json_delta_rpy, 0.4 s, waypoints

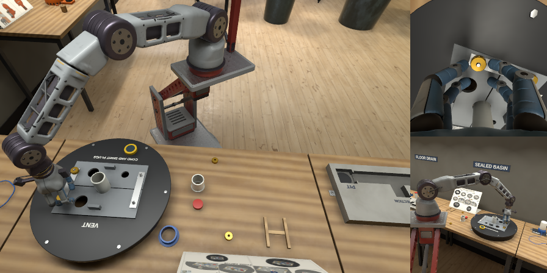R 411 -704 91, 0 0 -100, -97 23 0, 32, tips 18 -24 147, 18 24 147, -18 24 147, -18 -23 146. Base. Camera 968 -509 836, -55 36 -75, 52 85 3

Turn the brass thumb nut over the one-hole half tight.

{"arm": {"position": {"x": -16.2, "y": -4.0, "z": 0.1}, "rotation": {"roll": 0.0, "pitch": 0.0, "yaw": 56.1}, "thumb": {"thumb_x": 0.0, "thumb_y": 0.1, "thumb_z": 0.0}, "index": {"index_x": 0.0, "index_y": 0.3, "index_z": 0.0}, "middle": {"middle_x": 0.0, "middle_y": 0.4, "middle_z": 0.1}, "ring": {"ring_x": 0.0, "ring_y": -0.4, "ring_z": 0.1}}}
